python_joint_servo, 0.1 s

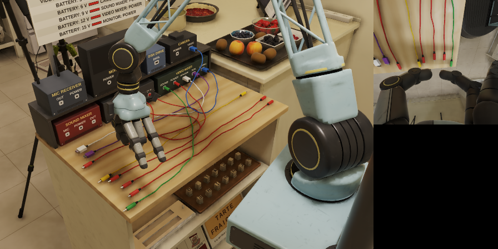R joints 31 31 45 122 -19 37 -139, 580 105 144, -4 17 -99, -96 26 9, 15, tips 0 -20 158, 30 125 157, 0 18 160, -30 124 157. Torso joints 493. Camera -56 687 832, 48 -65 -59, -81 -59 0
arm.servo_j([0.541, 0.541, 0.791, 2.130, -0.339, 0.654, -2.421])
arm.gripper.move(0.015)
arm.move_thumb(0.000, -0.020, 0.158)
arm.move_index(0.030, 0.125, 0.157)
arm.move_middle(0.000, 0.018, 0.160)
arm.move_ring(-0.030, 0.124, 0.157)
torso.move(0.493)

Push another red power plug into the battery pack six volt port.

arm.servo_j([0.495, 0.609, 0.756, 2.129, -0.398, 0.617, -2.442])
arm.move_thumb(0.000, -0.020, 0.157)
arm.move_index(0.030, 0.124, 0.158)
